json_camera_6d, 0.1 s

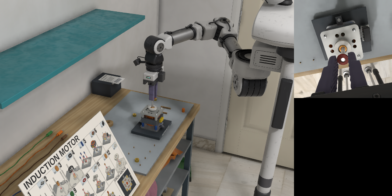R 25 -8 1642, -2 89 45, 39 -41 83, 18. Base. Camera 1733, 2 -89 -46
{"arm": {"position": [0.025, -0.008, 1.642], "rotation": [-0.921, -0.194, 0.339, 0.390, -0.406, 0.827], "gripper": 0.018}, "base": [0.000, 0.000, 0.000]}

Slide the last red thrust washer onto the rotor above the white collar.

{"arm": {"position": [0.025, -0.006, 1.643], "rotation": [-0.921, -0.196, 0.337, 0.389, -0.406, 0.827], "gripper": 0.014}, "base": [0.000, 0.000, 0.000]}
